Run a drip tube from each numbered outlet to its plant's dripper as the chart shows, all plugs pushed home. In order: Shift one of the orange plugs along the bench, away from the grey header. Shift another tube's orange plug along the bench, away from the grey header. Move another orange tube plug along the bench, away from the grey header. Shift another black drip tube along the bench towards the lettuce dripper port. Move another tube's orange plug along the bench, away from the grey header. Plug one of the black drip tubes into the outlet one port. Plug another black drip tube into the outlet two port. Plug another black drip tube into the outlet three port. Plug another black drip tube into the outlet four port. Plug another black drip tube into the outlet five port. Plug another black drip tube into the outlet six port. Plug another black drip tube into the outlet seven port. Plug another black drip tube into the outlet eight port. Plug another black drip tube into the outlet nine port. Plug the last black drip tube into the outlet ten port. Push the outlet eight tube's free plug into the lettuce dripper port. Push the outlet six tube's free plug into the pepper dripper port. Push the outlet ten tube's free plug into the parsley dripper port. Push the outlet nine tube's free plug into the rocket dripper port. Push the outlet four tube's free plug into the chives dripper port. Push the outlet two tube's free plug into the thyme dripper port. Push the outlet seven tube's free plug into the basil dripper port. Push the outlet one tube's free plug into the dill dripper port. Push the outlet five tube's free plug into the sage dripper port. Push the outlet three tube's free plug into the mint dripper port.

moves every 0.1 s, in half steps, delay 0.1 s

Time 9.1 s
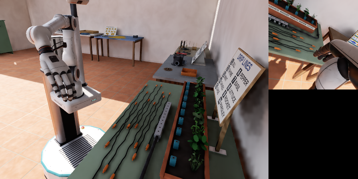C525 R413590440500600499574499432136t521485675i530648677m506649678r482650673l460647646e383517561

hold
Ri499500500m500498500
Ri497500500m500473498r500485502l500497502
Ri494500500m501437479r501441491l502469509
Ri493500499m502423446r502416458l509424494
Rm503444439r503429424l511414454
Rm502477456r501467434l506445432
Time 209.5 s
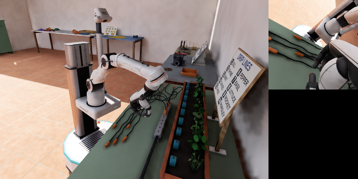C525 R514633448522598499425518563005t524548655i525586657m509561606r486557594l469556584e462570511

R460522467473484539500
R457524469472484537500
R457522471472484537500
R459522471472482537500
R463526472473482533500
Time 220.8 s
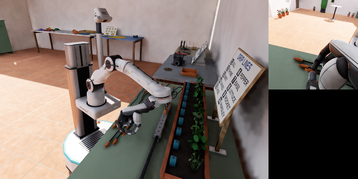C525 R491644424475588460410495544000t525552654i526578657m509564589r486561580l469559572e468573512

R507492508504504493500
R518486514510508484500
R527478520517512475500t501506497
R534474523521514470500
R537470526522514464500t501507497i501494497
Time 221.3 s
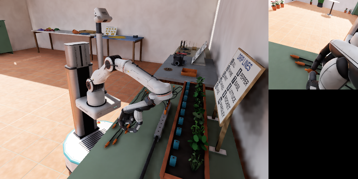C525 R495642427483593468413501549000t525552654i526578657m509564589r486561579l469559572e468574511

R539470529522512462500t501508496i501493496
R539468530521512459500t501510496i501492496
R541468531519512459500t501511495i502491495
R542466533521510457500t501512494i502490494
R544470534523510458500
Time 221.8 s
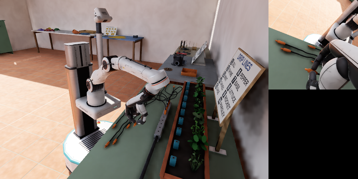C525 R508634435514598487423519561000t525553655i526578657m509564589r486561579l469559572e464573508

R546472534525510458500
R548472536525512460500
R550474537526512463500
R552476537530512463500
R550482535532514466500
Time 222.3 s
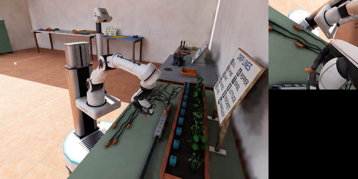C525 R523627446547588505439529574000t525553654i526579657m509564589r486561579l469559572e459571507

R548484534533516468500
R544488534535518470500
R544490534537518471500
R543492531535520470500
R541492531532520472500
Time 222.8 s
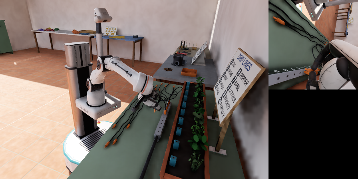C525 R538622456570568520458517589000t525553654i526579657m509564589r486561579l469559572e456572504

R539492530532522472500
R539494530531524470500
R535496528526524471500
R529500526522522474500
R519518518514514480500
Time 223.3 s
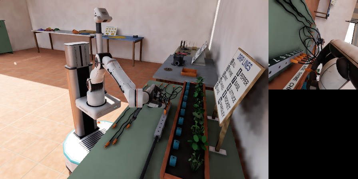C525 R550619464589542520479498598000t525553654i526578657m509564589r486561579l469559572e452568507

R506532509506506491500
R501524504503502496500t502510495i502491496
Rt501509495i501492496
R498500502t501508496i501493497
Rt501505497i501496498
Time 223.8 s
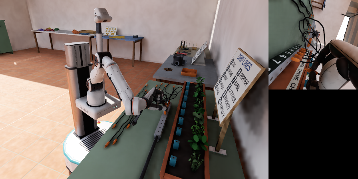C525 R553623466593532517485493599000t525553654i526578657m509564589r486561579l469559572e452567507

hold
hold
hold
hold
hold
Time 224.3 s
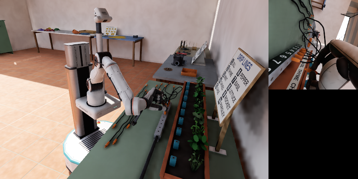C525 R553624466593532517485493599000t525552654i526578657m509564589r486561579l469559572e452567507

hold
hold
hold
hold
hold
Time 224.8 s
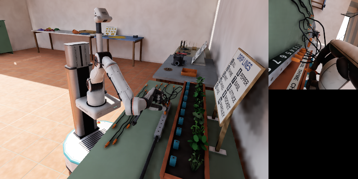C525 R553624466593533517485493599000t525552654i526578657m509564589r486561579l469559572e452567507

hold
hold
hold
hold
hold
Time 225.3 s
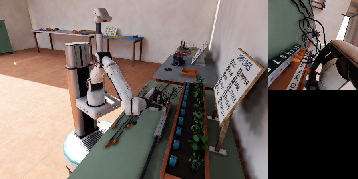C525 R553624466593533517485493599000t525552654i526578657m509564589r486561579l469559572e452567507

hold
hold
hold
hold
hold
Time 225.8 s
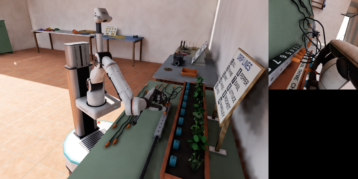C525 R553624466593533517485493599000t525552654i526578657m509564589r486561579l469559572e452567507

hold
R498508502
R500518502
R500524502
R500524502500502498500
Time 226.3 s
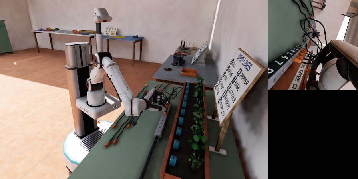C525 R553626466593533517485493599000t525552654i526578657m509564589r486561579l469559572e452568507

R498524502
R498522502
R500522502
R500522502
R500522502
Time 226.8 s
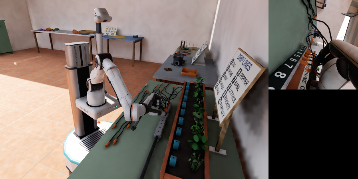C525 R553633466594532516486493599000t525552654i526578657m509564589r486561579l469559572e453569505

R498520502498500498500
R498512502
R498502500500500500500
hold
R500498502
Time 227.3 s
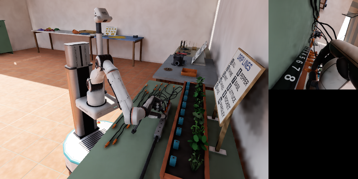C525 R553637466594531516486493599000t525552654i526578657m509564589r486561579l469559572e454571504

hold
hold
hold
hold
hold
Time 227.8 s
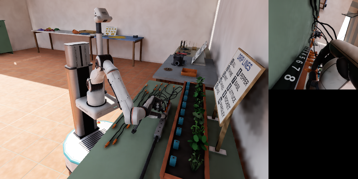C525 R553637466594531516486493599000t525552654i526578657m509564589r486561579l469559572e454571504

hold
hold
hold
hold
hold
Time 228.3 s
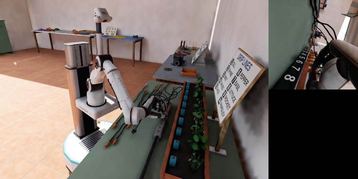C525 R553637466594531516486493599000t525552654i526578657m509564589r486561579l469559572e454571504

hold
R498500502
R498504502498500498500
R498506500
R498506500
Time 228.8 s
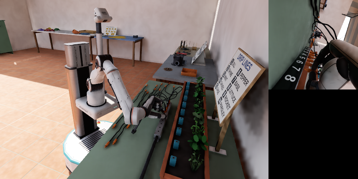C525 R553638466594530516485493599000t525552654i526578657m509564589r486561579l469559572e454571504

R500506502
R500504502
R500504502t502506497
Rt502508497i500494498
Rt503509496i501493497
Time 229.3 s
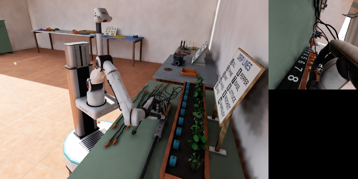C525 R553639466594530516485494599000t525553654i526579657m509564589r486561579l469559572e454571504

Rt502510496i501492496
Rt503511495i502491495
R498500502t503512494i502490494
R498496502
R500492502
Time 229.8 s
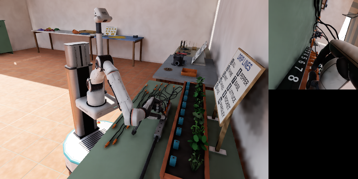C525 R553639466594530516486494599000t525553654i526579657m509564589r486561579l469559572e454571504

R500488502t502509495i502492496
R500488502t501506497i501495498
hold
hold
hold
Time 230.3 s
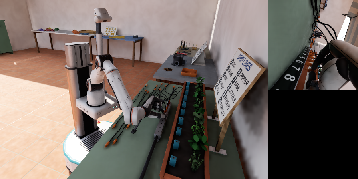C525 R553637466594530516485494599000t526553654i526579657m509564589r486561579l469559572e454571504

R494500499
R491500496498498500500
R491502496
R496504499
R500506502
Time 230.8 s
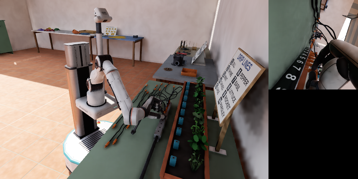C525 R552638465594530516485495599000t526553654i526579657m509564589r486561579l469559572e453571504

R500506502
R500506502
R500504502
hold
Rt501507497i501494497
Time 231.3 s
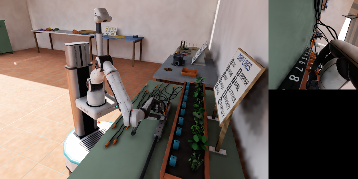C525 R552639465594530516485494599000t526553654i526579657m509564589r486561579l469559572e454572503

Rt501508496
Rt501509496i501492496
R500502502500502500500t502512494i502490494
R499506504500508500500t503515492i503486492
R501510504500512500500
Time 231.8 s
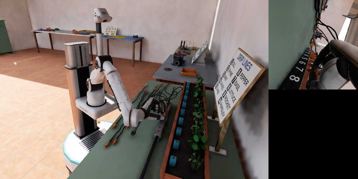C525 R552639465594530515486494599000t526553654i526579657m509564589r486561579l469559572e453571504

R502512502500496502500t502516492
R500512498498478502500
R499514494500472500500
R501514496502476500500
R500516500500496500500
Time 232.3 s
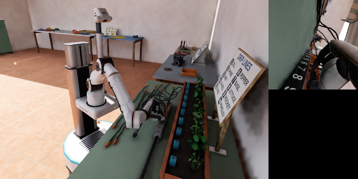C525 R552641465592531524477495597000t524553654i526579657m509564589r486561579l469559572e456576500

R501516504500518500500
R501512506500530500500
R499512506498530500500
R497512504498506502500
R498512500500484502500
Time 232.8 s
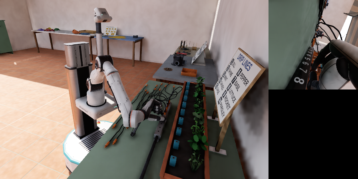C525 R553642465595530511490495599000t523554654i526579657m509564589r486561579l469559572e453571504

R498506498t506515492
R498500502500500500500
R497498504
hold
hold
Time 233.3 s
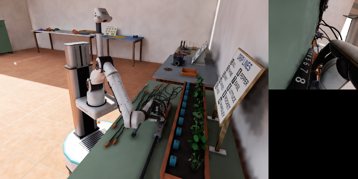C525 R553643466594531516485495599000t524553655i527579657m509564589r486561579l469559572e454573502

Rt503508496i501493497
Rt499500500i500499500
Rt500499500i500501500
Rt500498500i500502500
R500498500t501498500i500503500
Rt501497500i500503500
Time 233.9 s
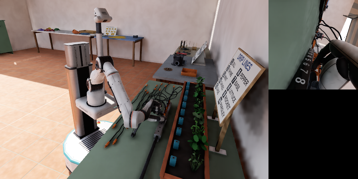C525 R552643466594531516485495599000t523552655i527580657m509564589r486561579l469559572e454573503

Rt500496500i499506500m500499506r500498505l501498505
R500498502t500497500i499504500m500499508l500498505
Rm500501510r500497510l501498508
Rm500500509r500499506l501499506
R500494502t501500500i500499499m500500503r500500505l500500504
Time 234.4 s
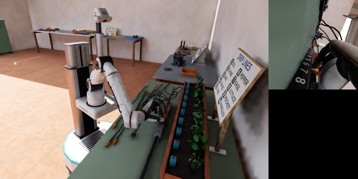C525 R553643466594531516485495599005t524548655i526586657m509563598r486558587l469557579e454573502

R500490502497500504500m500500503r500500503l500500502
R502486502496500507500m500500503r500500503l500500502
R502484502496500507500m500499504
R502484500494500507500m500500502r500499502l501500502
R502484500494500507500m500500502l501499501
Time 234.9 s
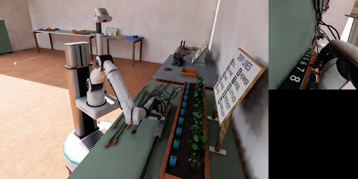C525 R553640466592536515485496599004t525548655i526585656m509562604r486558592l469556583e454571504

R502484502496500507500m500500501l501499501
R502484502497500505500
R502484502497500505500
R501484504496500507500
R501486504497500505500r500500501
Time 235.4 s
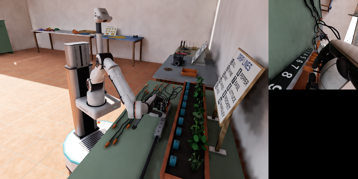C525 R554637466590542514485499599004t525548655i526585656m509562605r486557593l470555584e454569507

hold
hold
hold
Rt500502500i500499500
Rt500505500i500495500
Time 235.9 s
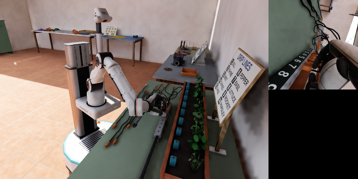C525 R554636466589544513485500599004t525548655i526585656m509562605r486557594l470555584e454568508

hold
Rt500504500i500495500
Rt500503500i501495500
Rt500503500i501495500
Rt500503500i501495500
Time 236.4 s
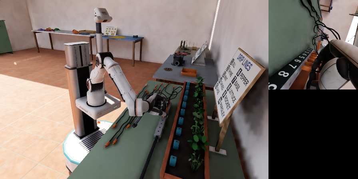C525 R554636466589544513485500599000t525554655i526579657m509562605r486557594l470555584e454568508

Rt499504500i500495500
Rt499505499i500494499
Rt500502498i500497498
Rt501508495i502491495m500500498r500500497l500500498
Rt501511494i502489494m500499495r500500496l501500496
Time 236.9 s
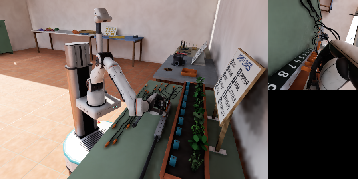C525 R554636466589544513485500599000t524555655i526577657m509562605r486557594l470555584e454568508

Rt501509496i502491496r500500496
Rm500500495r500500496l501501496
Rm500500495r500500496l501501496
Rr500500496
Rm500500496r500501496l500501497
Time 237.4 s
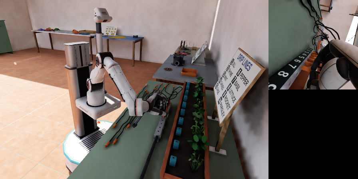C525 R554636466589544513485500599000t525556655i527575657m509561597r486557587l470556578e454568508

Rm500500496r500501496l500501497
Rm500500496r500501496l500501497
R500500500t501509496i501491495m500501496r499501496l500501497
R502502500500506500500r499501497
R504506503500512500500t501510495m500502498r499502498l500501498
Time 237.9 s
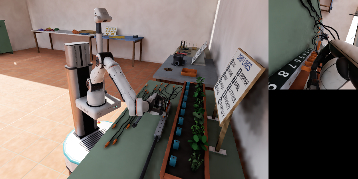C525 R554636466589544512487500599000t524556655i526575657m509562591r486558581l469558573e454567508

R502508502500498500500t501511495i502489494m500502498l500501499
R500508500500480500500t502513494i503488493r500502499
R500510498500474500500t502514493i503487492r500502499
R500510498500482500500t502514493i502486492
R500508500500502500500i499486492
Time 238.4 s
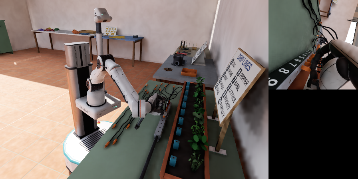C525 R555636467588543521477500597000t524558654i532574656m509564589r486560580l469559572e456571505

R498506500500520500500
R498504500500518500500
hold
hold
hold
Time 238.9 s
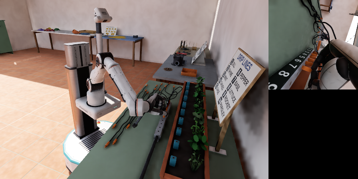C525 R555636466589544513485499599000t522558653i526575657m509564589r486561579l469559572e454568508

hold
hold
hold
hold
hold
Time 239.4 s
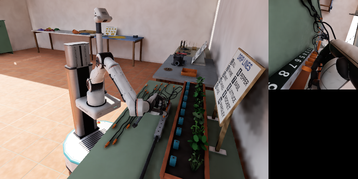C525 R555636466589544513485499599000t522558653i526575657m509564589r486561579l469559572e454568508

hold
hold
hold
hold
hold
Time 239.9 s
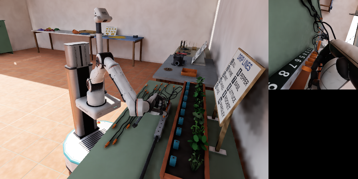C525 R555636466589544513485500599000t522558653i527575657m509564589r486561579l469559572e454568508

hold
hold
hold
hold
hold
